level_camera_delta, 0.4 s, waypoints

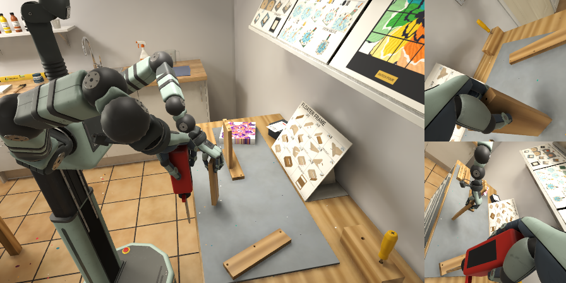R -101 342 456, 5 100 5, 44 -7 90, 31, tips -8 17 100, 19 56 104, 5 65 105, -14 61 101. L -37 611 793, -1 100 1, -95 -1 32, 13, tips 14 -24 105, 18 -50 106, 3 -50 105, -10 -48 102. Base. Camera 816, -3 53 85, 100 7 0

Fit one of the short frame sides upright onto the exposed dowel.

R499499500500500500485t523548477i498475489m499478491r502493498 L500422501500510500487t500482494i499511496m500502499r500503499 B500500500
